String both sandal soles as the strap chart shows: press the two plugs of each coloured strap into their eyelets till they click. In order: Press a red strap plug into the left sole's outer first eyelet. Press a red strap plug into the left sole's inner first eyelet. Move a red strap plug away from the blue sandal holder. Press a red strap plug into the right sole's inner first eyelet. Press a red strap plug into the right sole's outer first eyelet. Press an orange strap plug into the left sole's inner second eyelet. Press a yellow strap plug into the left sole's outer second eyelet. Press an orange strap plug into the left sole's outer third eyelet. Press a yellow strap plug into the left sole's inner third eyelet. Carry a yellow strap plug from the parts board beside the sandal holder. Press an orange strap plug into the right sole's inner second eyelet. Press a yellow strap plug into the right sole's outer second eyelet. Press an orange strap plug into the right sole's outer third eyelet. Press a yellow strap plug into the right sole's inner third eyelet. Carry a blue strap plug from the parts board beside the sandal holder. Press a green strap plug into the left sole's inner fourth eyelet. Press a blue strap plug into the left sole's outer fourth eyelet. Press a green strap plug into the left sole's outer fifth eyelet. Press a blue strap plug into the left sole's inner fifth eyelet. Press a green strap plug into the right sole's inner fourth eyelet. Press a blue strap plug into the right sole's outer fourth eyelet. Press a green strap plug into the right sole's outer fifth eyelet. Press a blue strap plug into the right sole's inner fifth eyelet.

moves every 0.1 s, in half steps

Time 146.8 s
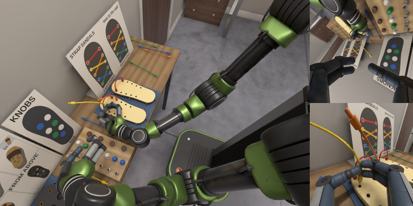C561 R446671341453506588587487548000t500492630i512506631m488506631e560642341 L448627284486551585414537464026t500522630i512479631m488479631e532651256

Rt500504498i500497499m500497499
hold
R503498501
Rt500504498i500497498m500497498
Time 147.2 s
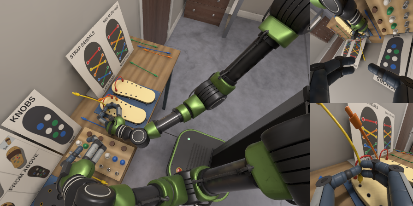C561 R445672341453507588587487548000t500492630i512507631m488506631e560642341 L448627284486551585414537464026t500522630i512479631m488479631e532651256

hold
R504498502
hold
R504498502
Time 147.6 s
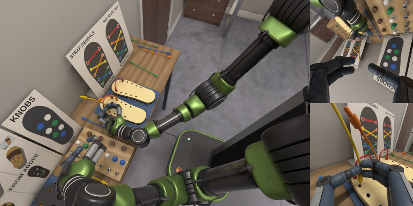C561 R446672341453507588587487548000t500492630i512507631m488506631e560642341 L448627284486551585414537464026t500522630i512479631m488479631e532651256

hold
hold
hold
hold
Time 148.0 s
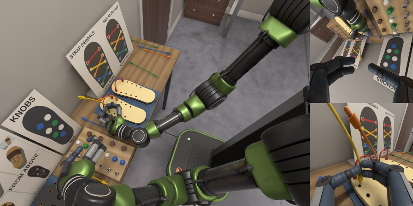C561 R446672342453507588587487548000t500492630i512507631m488506631e560642341 L448627284486551585414537464026t500522630i512479631m488479631e532651256

hold
hold
hold
hold
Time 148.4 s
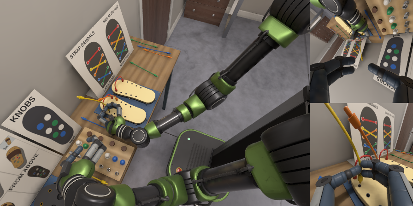C561 R446672342453507588587487548000t500492630i512507631m488506631e560642341 L448627284486551585414537464026t500522630i512479631m488479631e532651256

hold
R503502498504500502500
R504506495505500504500
R504510495505500504500
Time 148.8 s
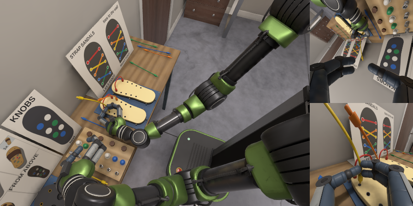C561 R446672341453504588587487547000t500492630i512507631m488506631e560642341 L448627284486551585414537464026t500522630i512479631m488479631e532651256

R502508499
R501508502
R501508504
R502506503
